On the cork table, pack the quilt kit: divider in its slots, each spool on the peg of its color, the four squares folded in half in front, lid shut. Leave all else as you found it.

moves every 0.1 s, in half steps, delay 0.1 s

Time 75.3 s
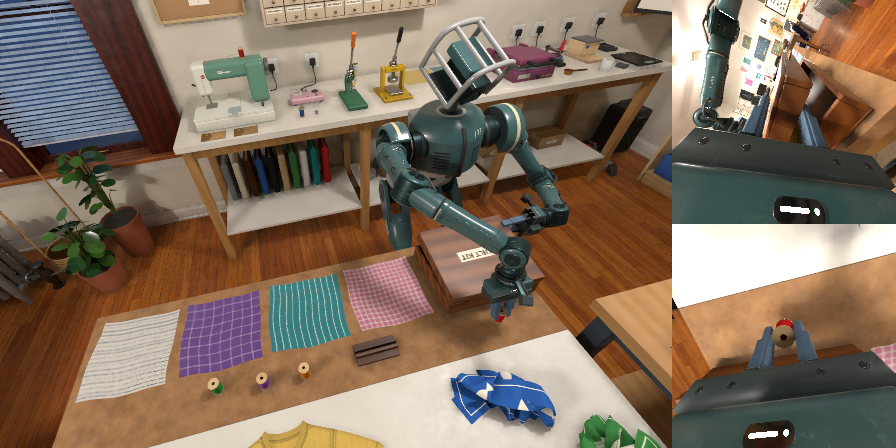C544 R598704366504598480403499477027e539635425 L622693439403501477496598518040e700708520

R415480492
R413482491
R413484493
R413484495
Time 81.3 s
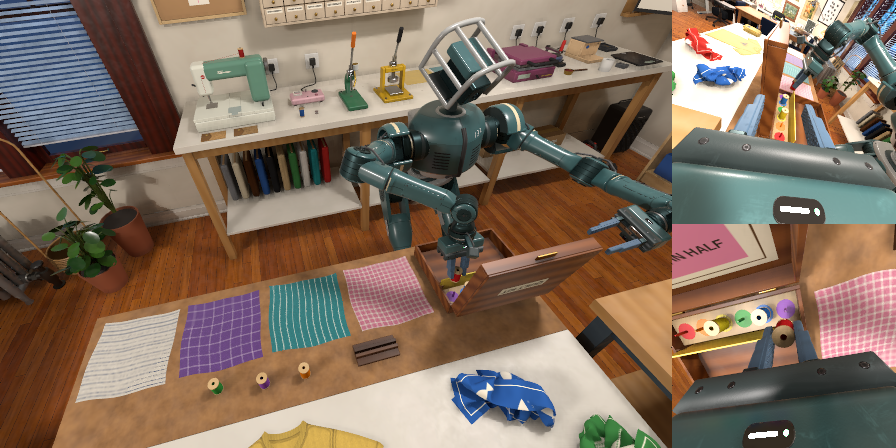C544 R575691391504598479403499477027e507622436 L657659390405523480476484596053e702665474

R571500517e556488485 L546514558505504464500
R571500517e558488486 L544514558503504465503
R566500513e555492489 L539514553505504464500
R560502513 L534512548505504464500
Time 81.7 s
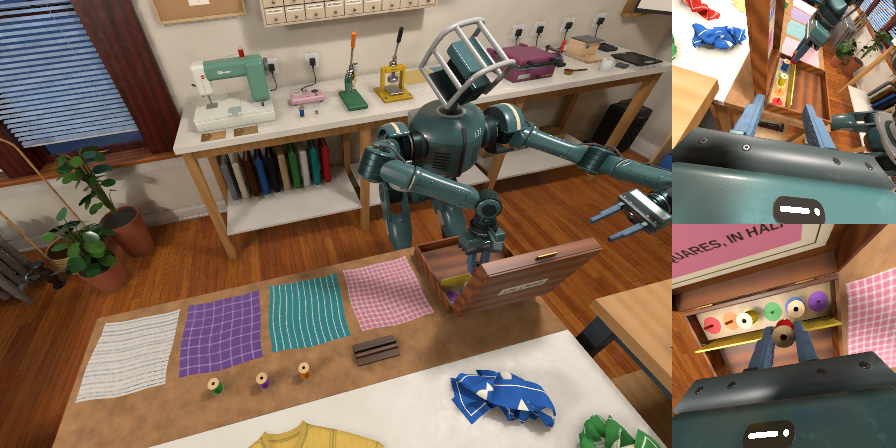C544 R591691395504598479403499477027e520620432 L667662403414548483474488596056e711660483

R557502511 L529512545505504464500
R555500511 L527512546505504464500
R553502510 L527510544506504466500
R555502507500500498500 L525510544506502466503
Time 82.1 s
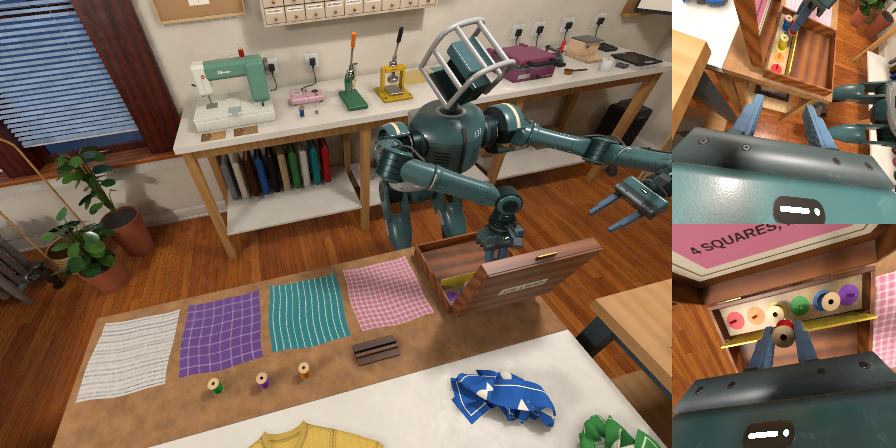C544 R603691398504598479403499477027e531620430 L674665414430570487474491596056e716656489

R557502509 L525510546503502465500
R555502509 L527510546505504464500
R555502509500500500500 L527508546505504464500e513480522
R553502508 L525510544506504466500e511482524
